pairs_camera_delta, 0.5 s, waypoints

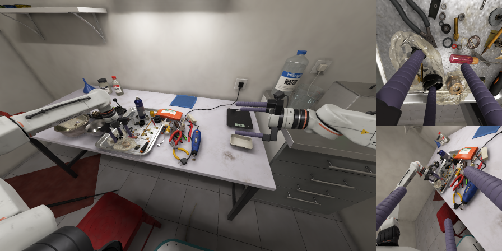R 201 -38 484, -85 -11 51, 50 -46 74, 116. L -388 64 744, 11 77 63, 99 -16 4, 76. Camera 1313, 0 -76 -65

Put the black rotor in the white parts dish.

R: position x=-1 y=+0 z=-1 rotation rx=+0.1 ry=+0.0 rz=+0.0 | L: position x=-1 y=-17 z=-17 rotation rx=-0.2 ry=+0.2 rz=-0.6 grip=+1
